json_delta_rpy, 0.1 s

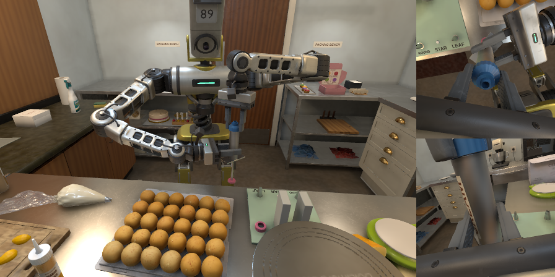R 370 91 189, -7 100 0, 100 7 0, 33. L 371 80 277, 0 0 -100, -57 -82 0, 38. Base. Camera 1041 -57 560, -90 6 -44, 7 100 0

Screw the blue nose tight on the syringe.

{"right": {"position": {"x": 0.1, "y": 0.3, "z": 0.4}, "rotation": {"roll": 0.0, "pitch": -0.2, "yaw": 0.3}, "grip": 0.00}, "left": {"position": {"x": -0.4, "y": 0.2, "z": -0.1}, "rotation": {"roll": 0.0, "pitch": 0.0, "yaw": -0.7}, "grip": 0.26}}
